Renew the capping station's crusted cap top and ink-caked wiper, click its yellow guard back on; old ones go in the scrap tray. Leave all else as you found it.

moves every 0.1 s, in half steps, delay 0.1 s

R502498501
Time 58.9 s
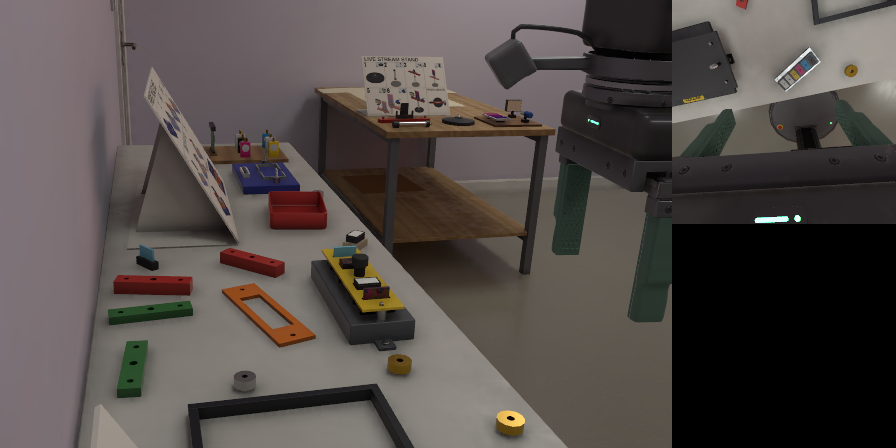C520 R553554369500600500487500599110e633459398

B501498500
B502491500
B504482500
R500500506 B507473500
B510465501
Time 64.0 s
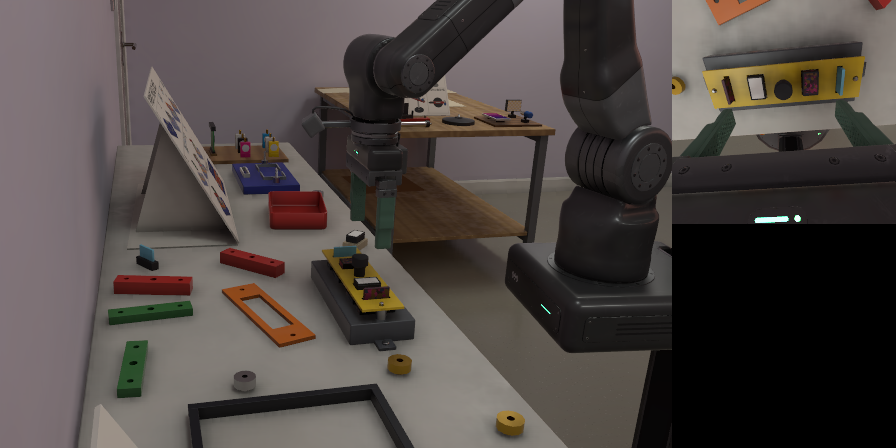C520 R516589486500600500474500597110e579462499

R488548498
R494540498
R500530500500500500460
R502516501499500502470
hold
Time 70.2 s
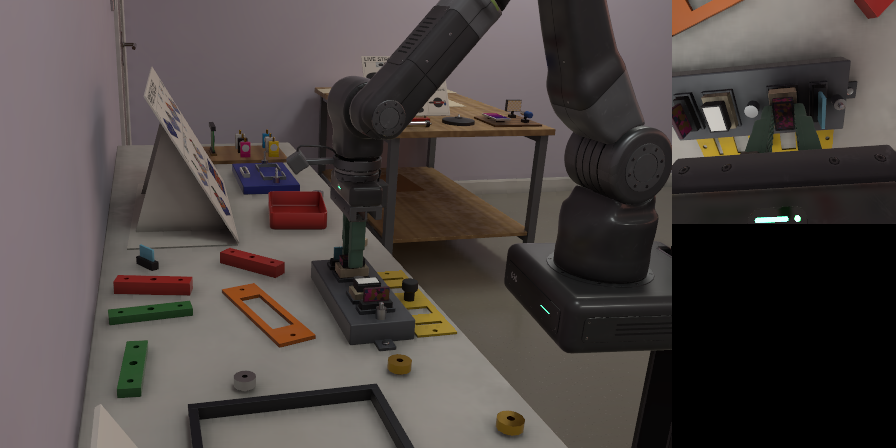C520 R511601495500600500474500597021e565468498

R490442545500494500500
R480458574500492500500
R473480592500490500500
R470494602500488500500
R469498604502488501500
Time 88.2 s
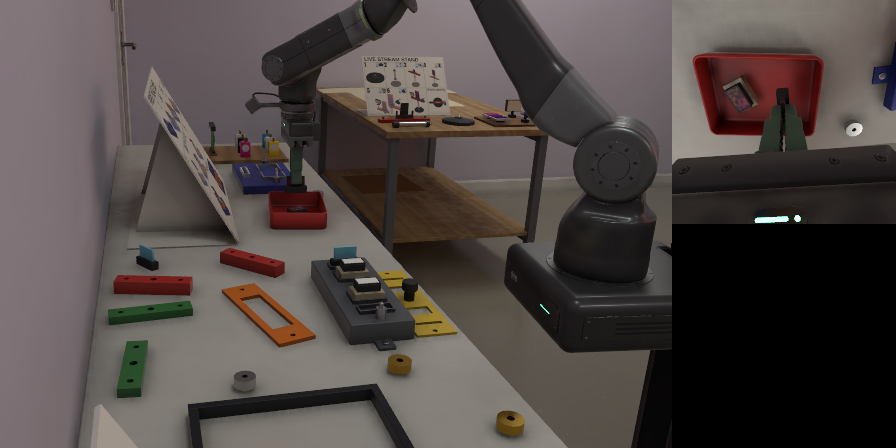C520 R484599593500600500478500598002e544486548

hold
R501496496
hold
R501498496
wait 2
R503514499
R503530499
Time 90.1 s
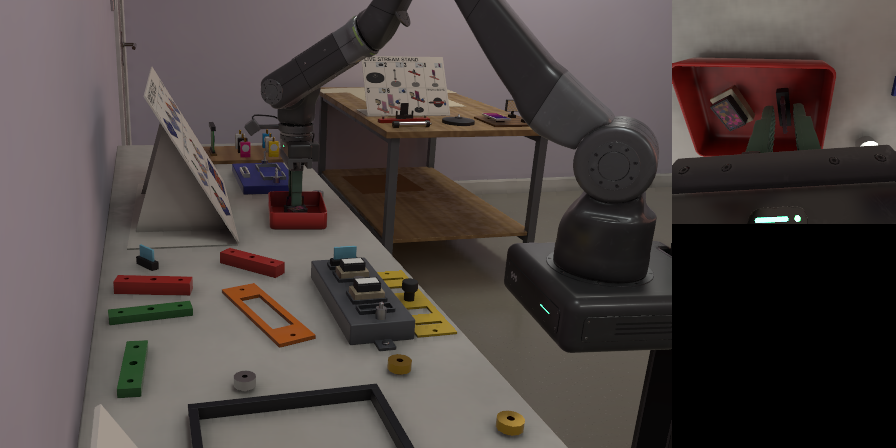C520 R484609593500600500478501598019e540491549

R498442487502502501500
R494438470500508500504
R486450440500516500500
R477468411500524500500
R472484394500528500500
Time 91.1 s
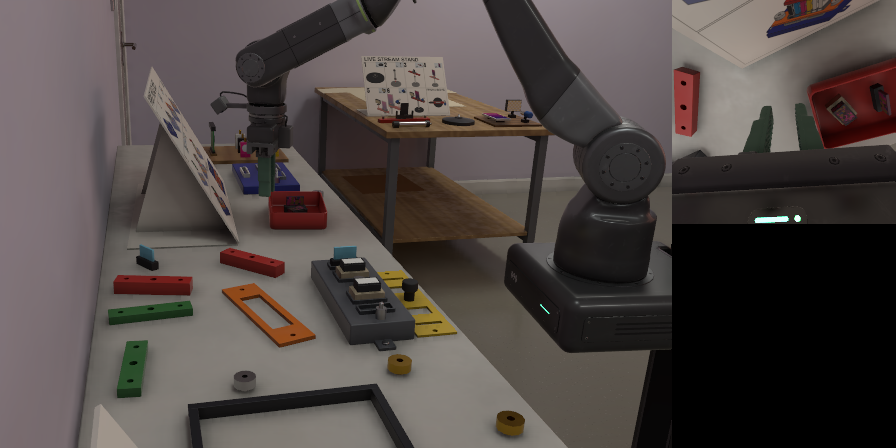C520 R472595554500600501515499599023e543482528

R450498403498530499500
R439498408500530500500
R430498417499532502500
R423498426499532502500
R413500439500530500500
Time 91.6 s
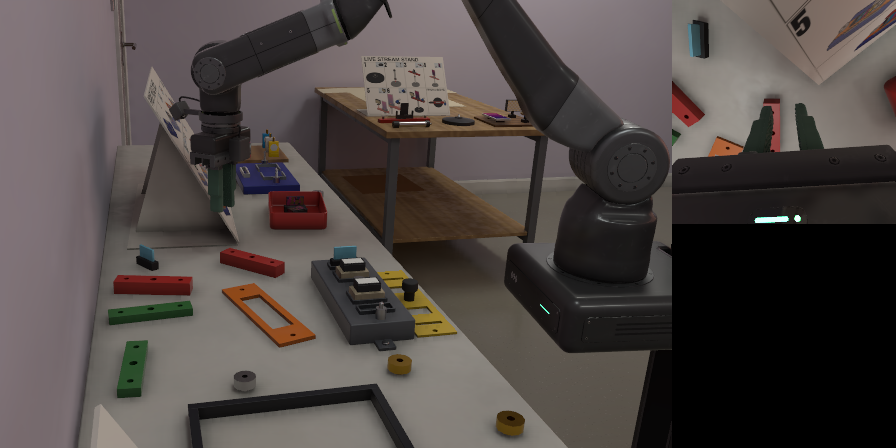C520 R455594529500600500543500590023e535488516

R406502447500528500500
R408510454499526502500
R418518462499524502500
R446530474499516502500
R474536489499508502500
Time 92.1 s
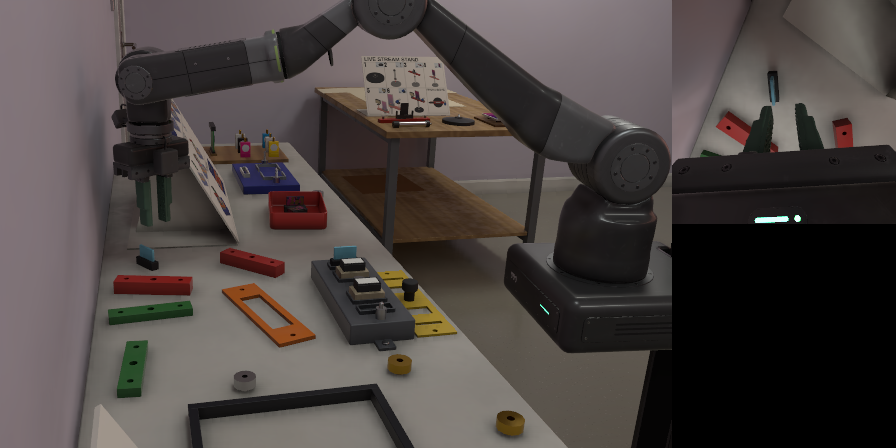C520 R431598516501600501564499577023e520508508

R494522498
R500506500
hold
hold
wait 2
R504498501
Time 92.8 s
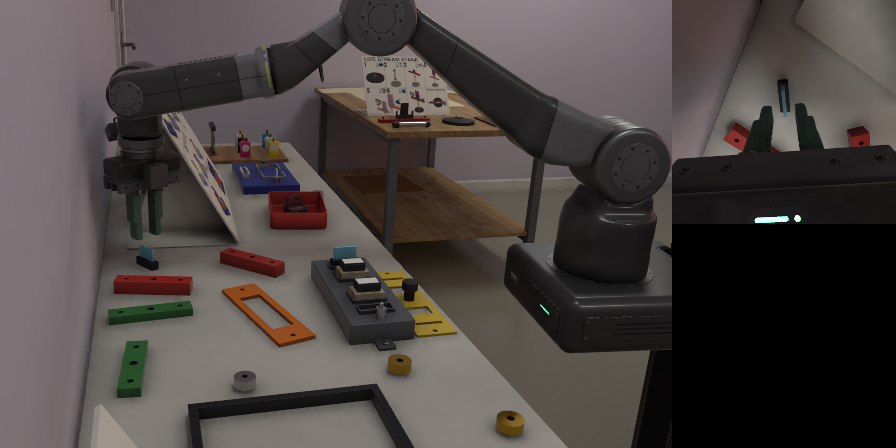C520 R429602515500600500566500575023e517514507

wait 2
R502498501
hold
R502502501
R500518500
R500534500
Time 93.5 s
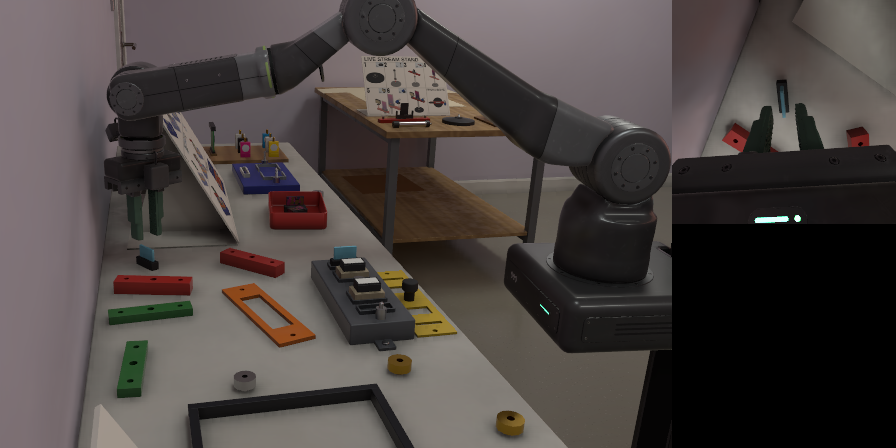C520 R429603516500600500566500575023e517514507

R501536498
R503528499
R503516499
hold
R502498501
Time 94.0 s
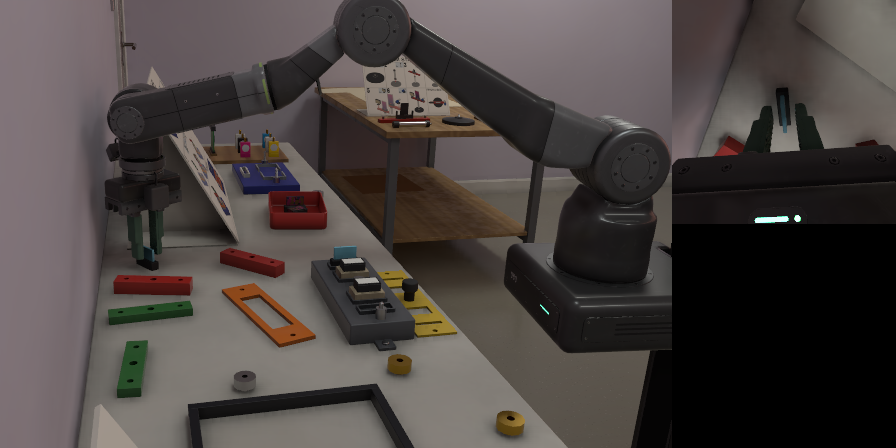C520 R429611515500600500566500575023e515518507

R502498501500500500476
hold
hold
hold
hold
hold
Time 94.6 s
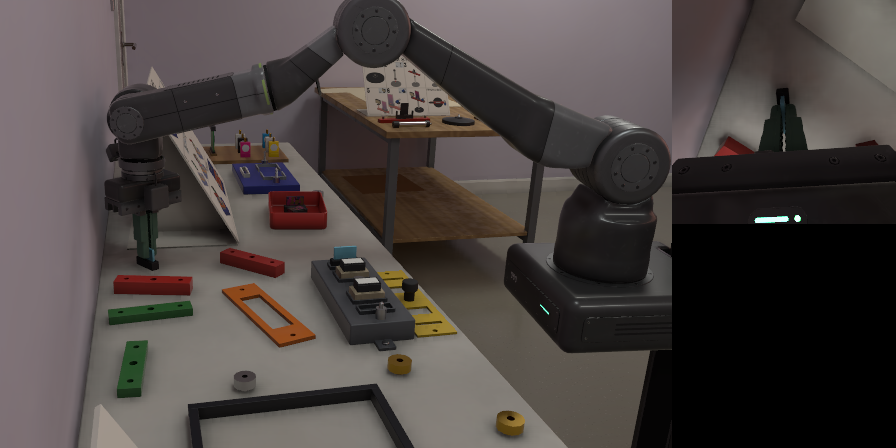C520 R429611516500600500566500575003e515518507

hold
hold
R503478499
R505456498
R517434493500496500500
R533426484500490500500
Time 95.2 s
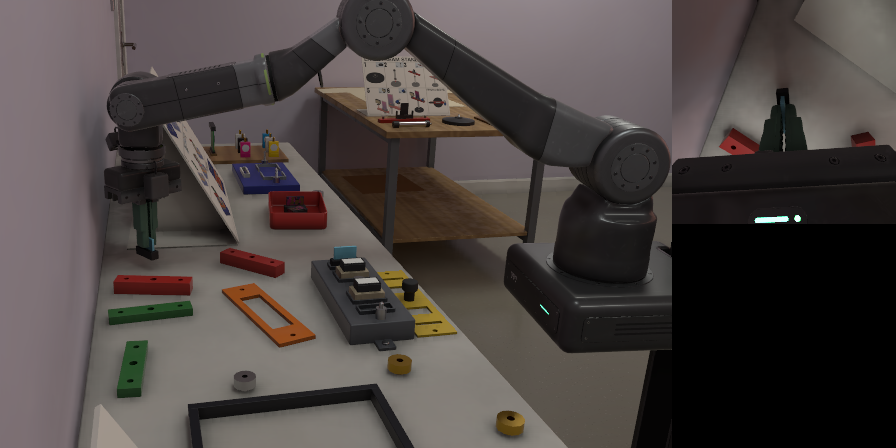C520 R429605515500600500566500576002e516515507

R555430471500484500500
R574446461500478500500
R585466454500474500500
R590482451499472497500
R592492450499472497500
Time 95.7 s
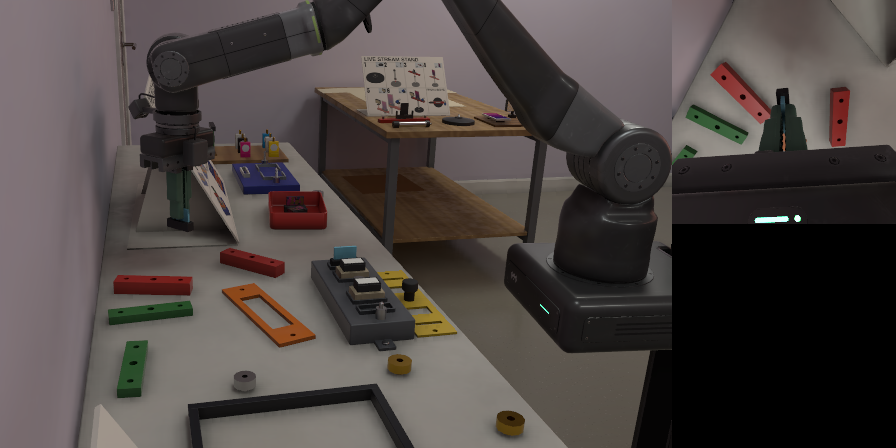C520 R447590506499600500550500587002e530494504

R592498450500472500500
R592498450500472500500
R592498450501472498500
R592498450501472498500
R592498450500472500500
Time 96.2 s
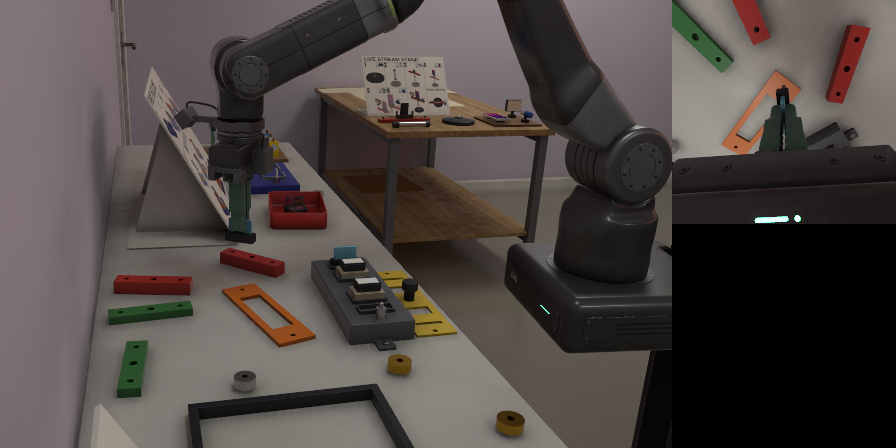C520 R472590492500600500525500597002e547480498

R592498450498472499500
R592498452498470499500
R592498452500472500500
R592498450501472498500
R592500450501472498500
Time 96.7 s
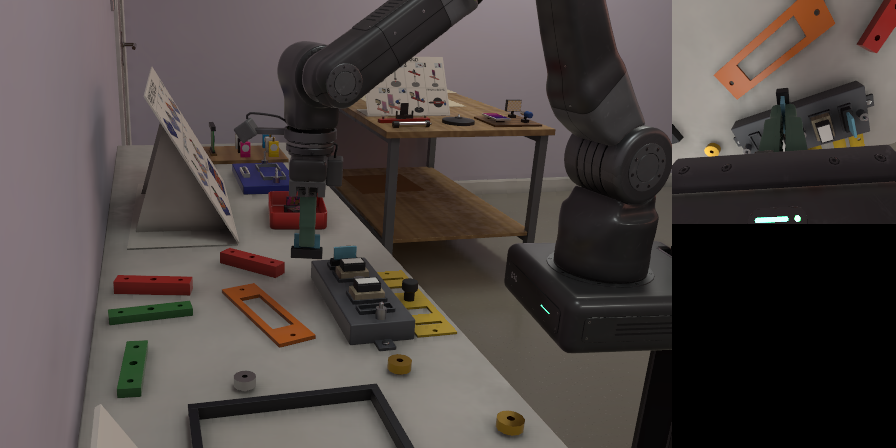C520 R497590478499600500498500600002e563470493

R589504453498472499500
R581520459498474499500
R566538464500480500500
R540544478500488500500
R517540493
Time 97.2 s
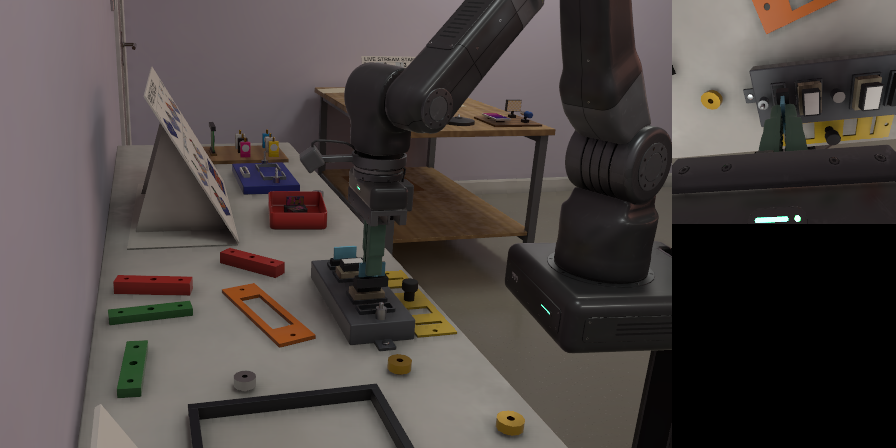C520 R517595467499600500476500597002e574466488

R504524501
hold
R502498501
hold
hold
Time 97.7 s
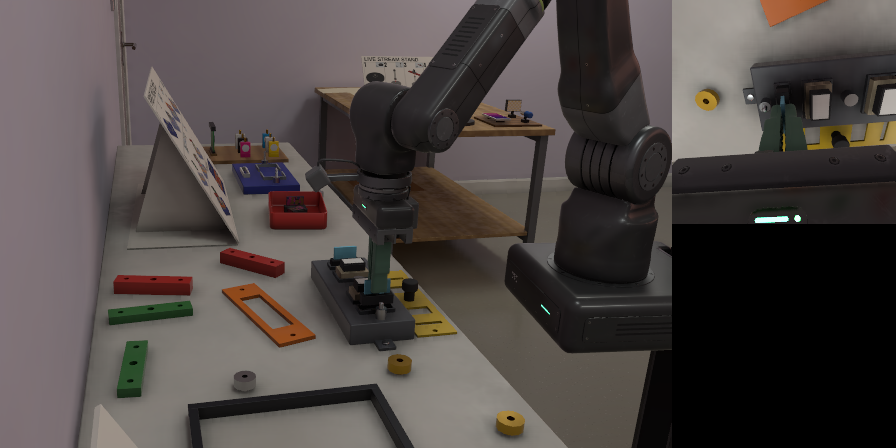C520 R519600466500600500474500597002e572468486

R501502503
R499504502
R500508500
R502510501
R502510501
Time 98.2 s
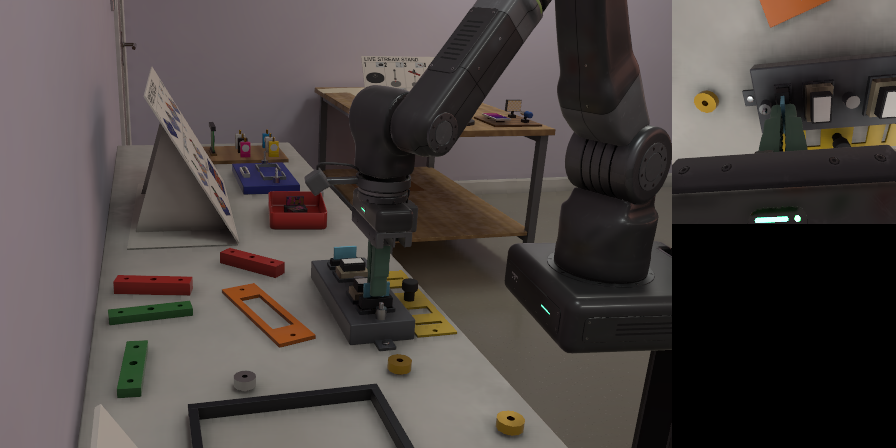C520 R519602466500600500474500597002e571468485

R502508501
hold
hold
R501500503500500500510
hold
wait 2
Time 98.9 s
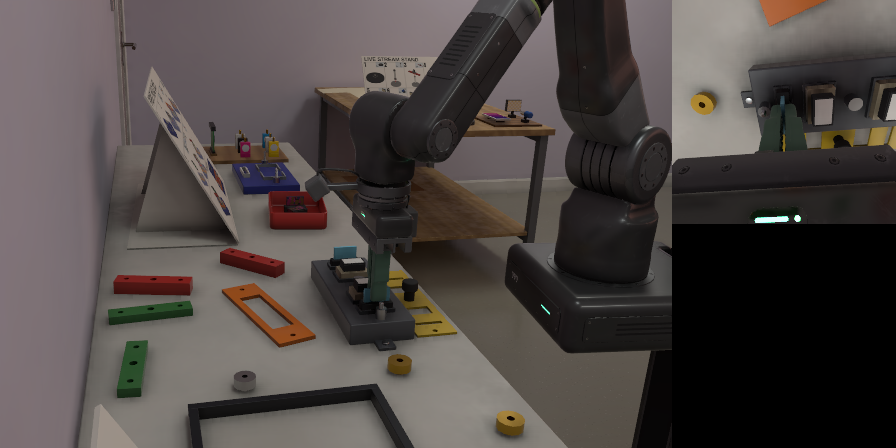C520 R519603466500600500474500597002e570469484

hold
hold
R500496500
R500482500
R503466503
R514460520
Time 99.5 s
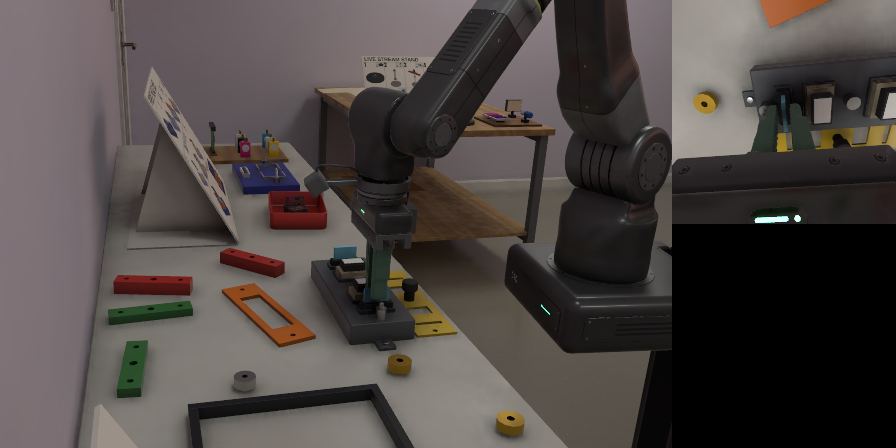C520 R519601466500600500474500597012e571469485

R524462539500500500527
R537476562
R549494583
R552510587
R545522576
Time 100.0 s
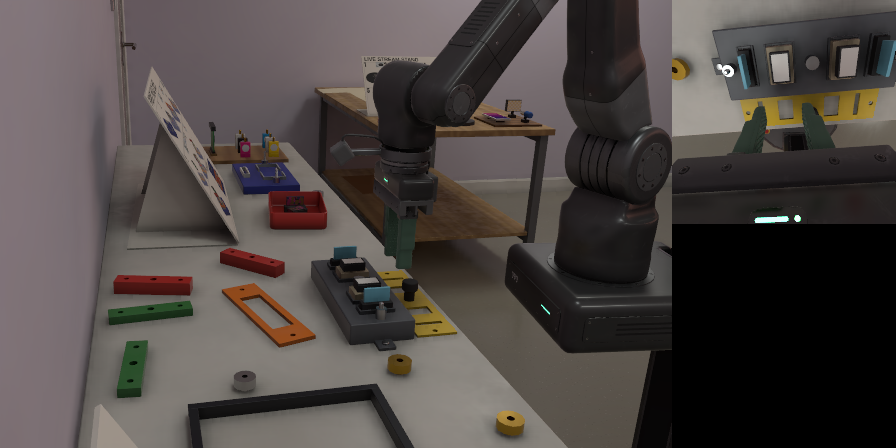C520 R528595481500600500474500597040e580462495

R529532549
R515536524
R506524508
hold
hold
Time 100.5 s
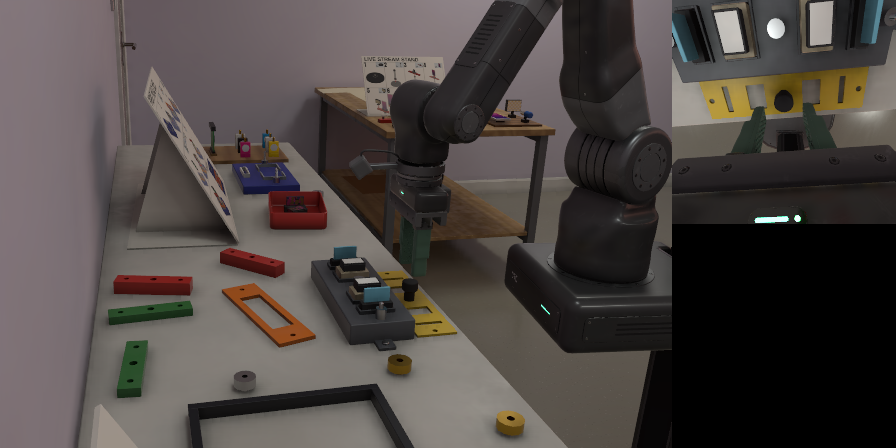C520 R533602491500600500474500597039e578463497

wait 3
R500500500
hold
R500500500
hold
hold
R499516502
R499534502
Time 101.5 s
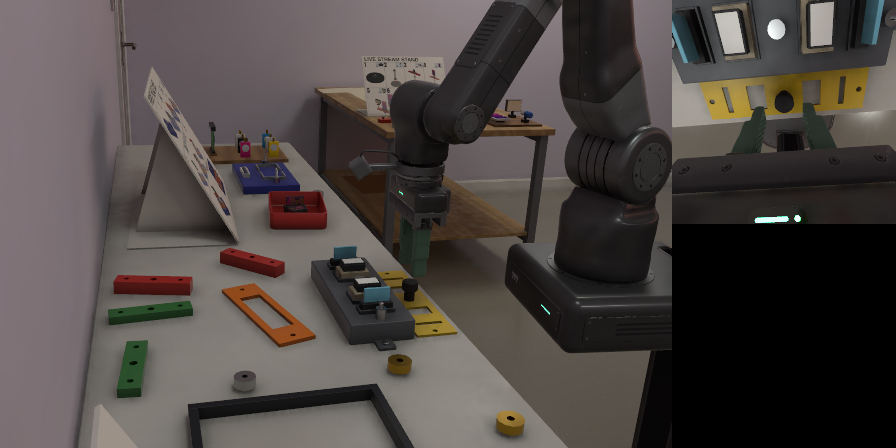C520 R533602490500600500474500597039e578463497

R500540500498498499500
R500536500
R502532501500500500500
R502526501
R502514501
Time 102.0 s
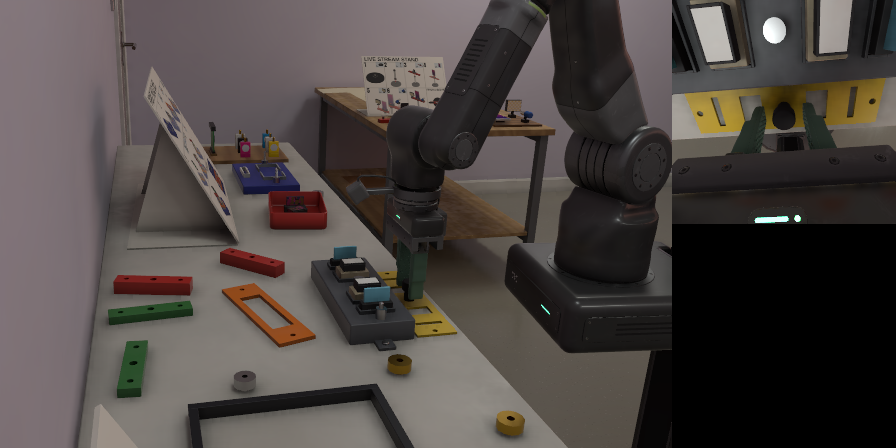C520 R533611490500600499473501596039e568468492

R501504503
hold
R502500501500500500460
hold
hold
hold
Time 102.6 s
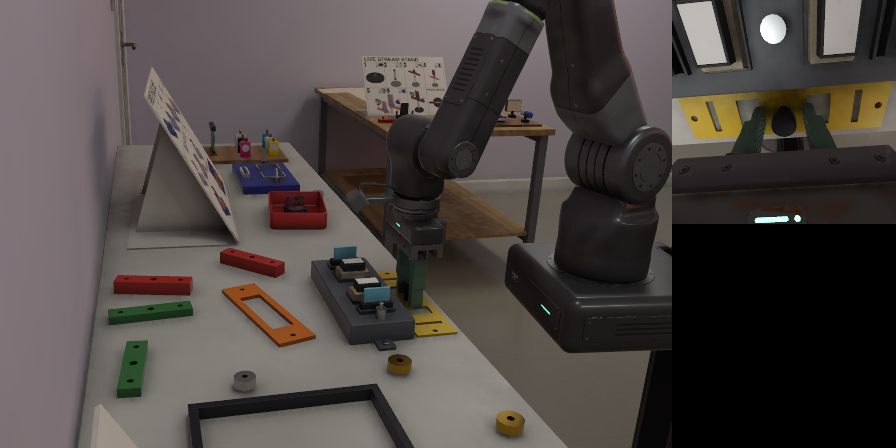C520 R533614490500600500473500596039e566469491

hold
hold
hold
hold
R502480501
R500458500
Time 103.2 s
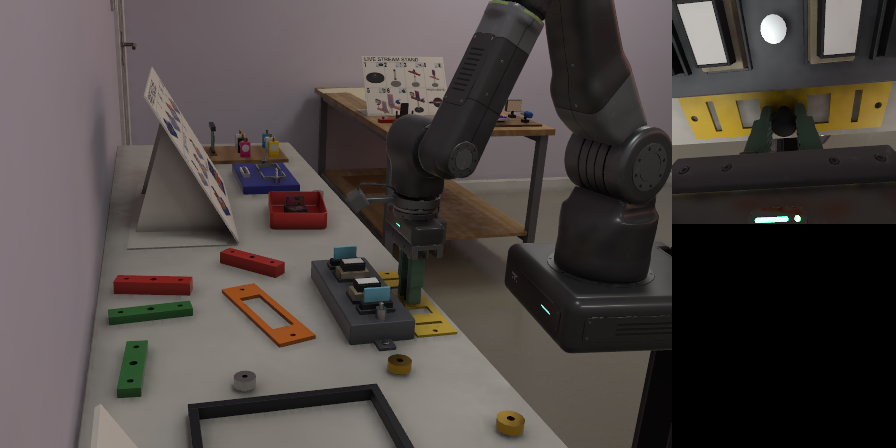C520 R533614490500600500473500596022e566469491

R499442502
R494434500
R471434492
R448442486
R432466482
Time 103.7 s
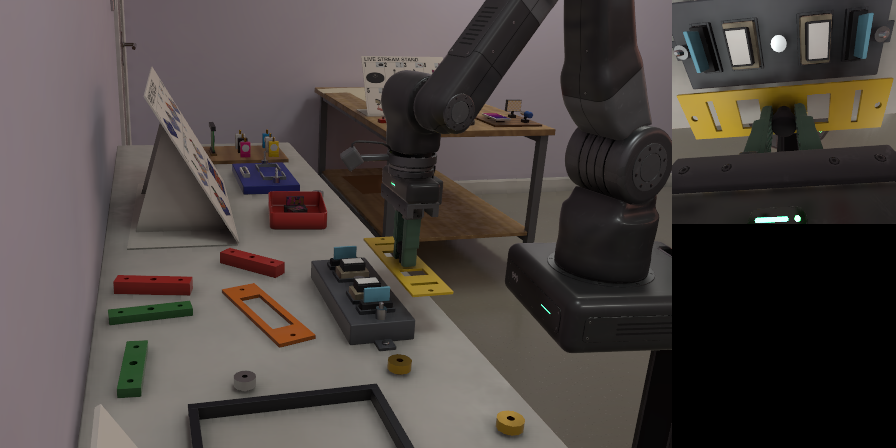C520 R529597489500600500473500596022e579462498

R428490481
R442506484
R463512491
R484508496
hold
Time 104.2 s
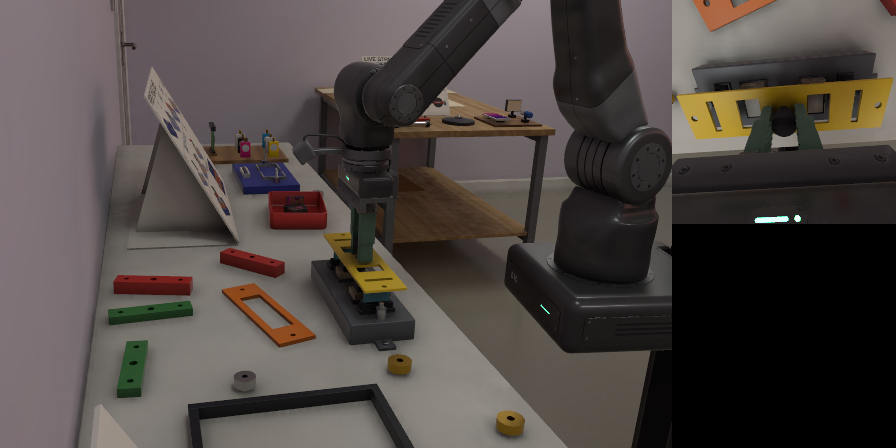C520 R514597485501600500473500596022e571466496

hold
hold
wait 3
R504498501
hold
hold
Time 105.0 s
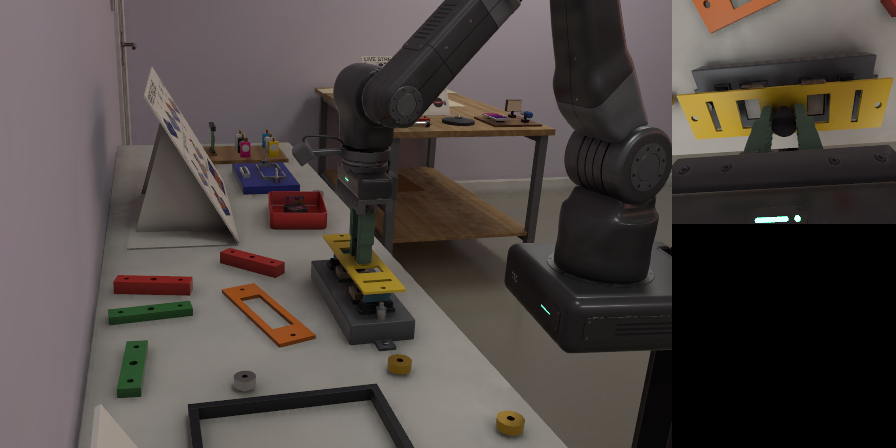C520 R514597485500600500473500596022e571466496

hold
R499502502
R499506502
R500510500499500502500
R502514501
R504518501
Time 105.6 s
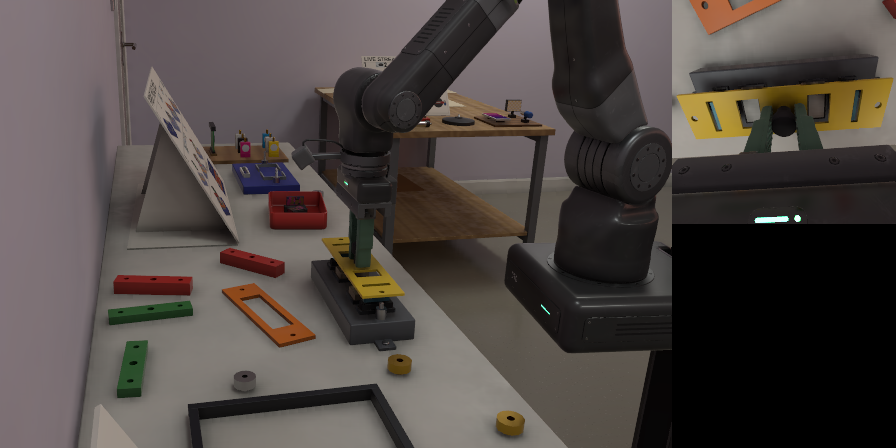C520 R514599485500600500473500596022e570466495

R502520501
R502520501
R502520501
R502520501
R502526501
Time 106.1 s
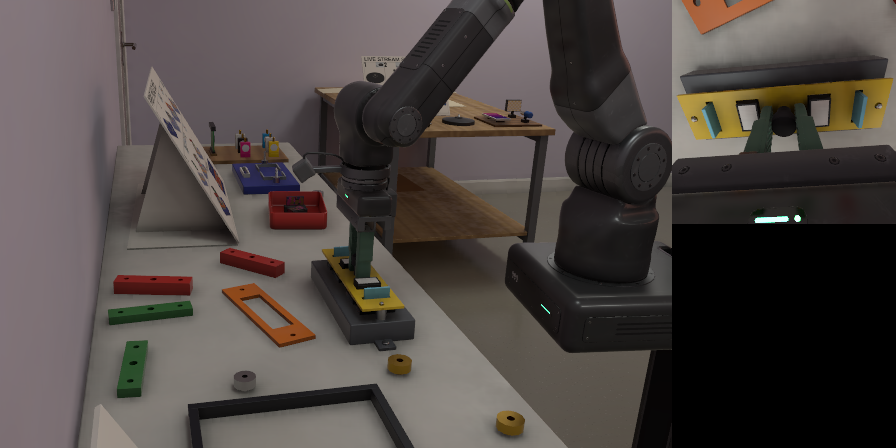C520 R514603485499600500473500596022e566468493

R502526501
hold
hold
R502510501
R502498501
R502494501
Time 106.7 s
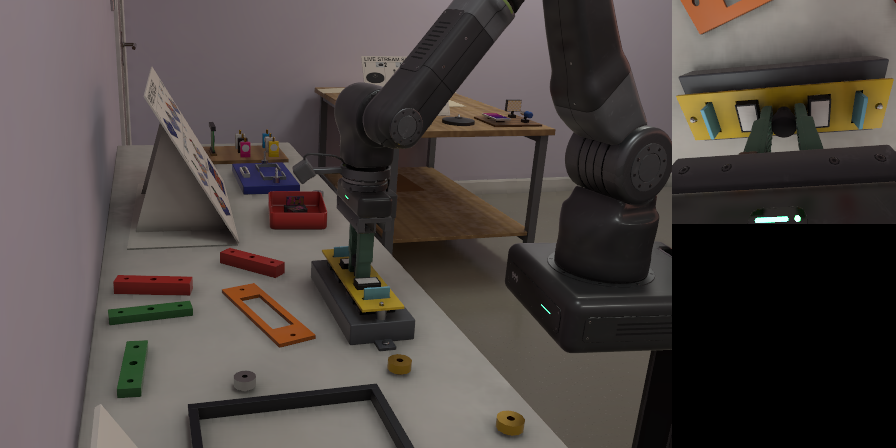C520 R514603485499600500473500596023e566469493

hold
hold
R502498501500500500500
hold
hold
hold
R502498501500500500510
R502498501500500500504
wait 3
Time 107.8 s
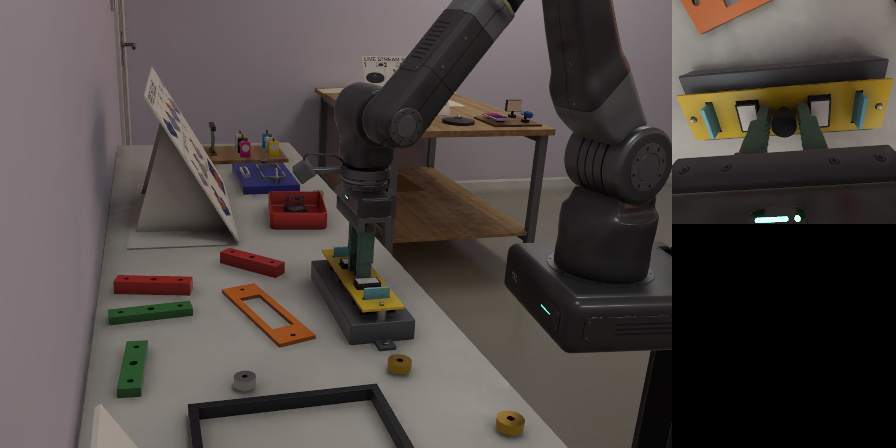C520 R514603485499600500473500596033e566468493

hold
R502492501
R502474501
R502458501500500500533
R502448501
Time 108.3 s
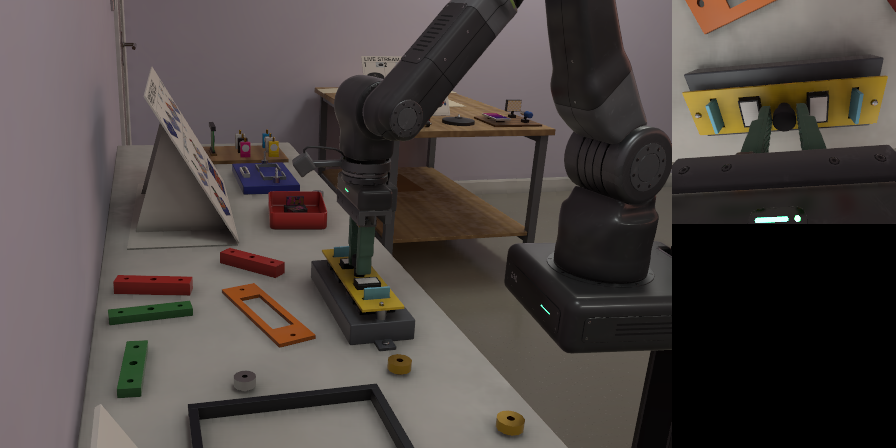C520 R514599485499600500473500596026e568467494

R508442503
R519432507
R533430510500500500540
R547436512501500498540
R548450513501500498533
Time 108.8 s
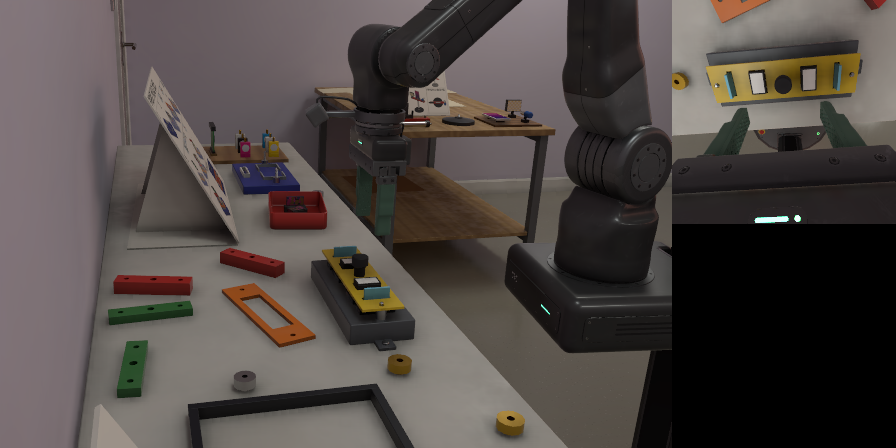C520 R519582487499600500473500596087e583461501

R538464512
R525478507
R511490504
hold
R500500500
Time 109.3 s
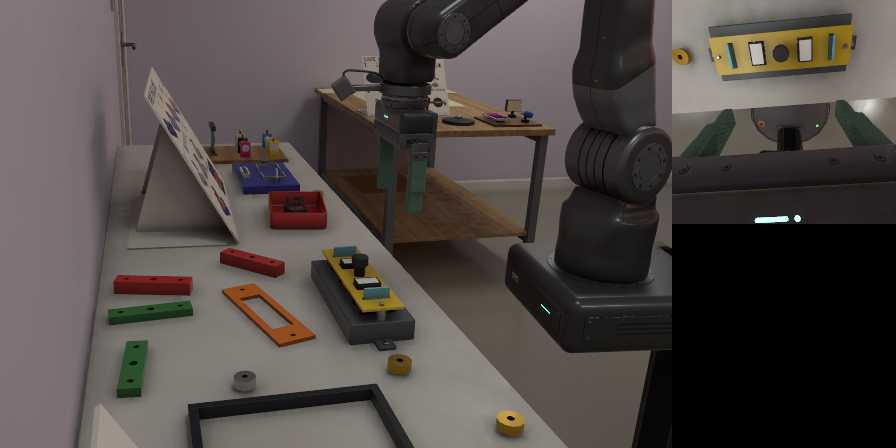C520 R526575489500600500473500596110e595457507

hold
hold
hold
hold
hold
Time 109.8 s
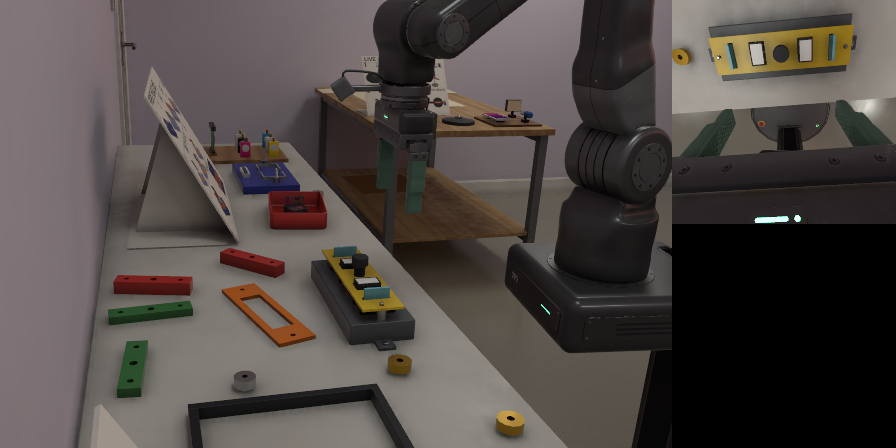C520 R526575489500600500473500596110e595457507

hold
hold
hold
hold
hold
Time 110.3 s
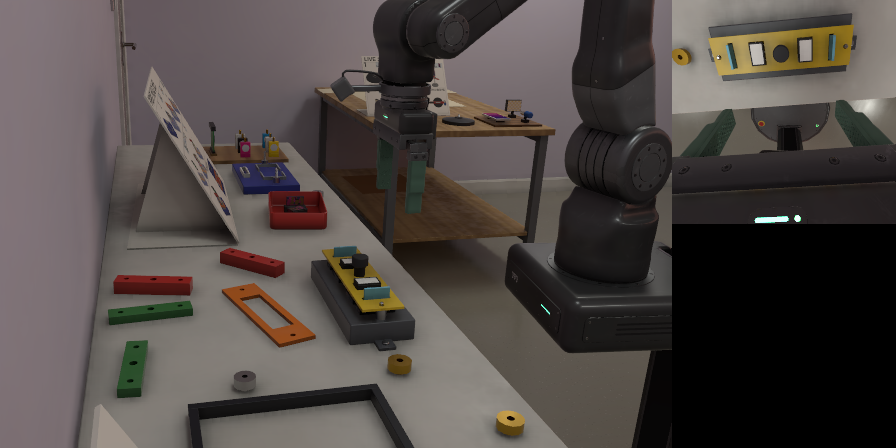C520 R526575489500600500473500596110e595457507

done
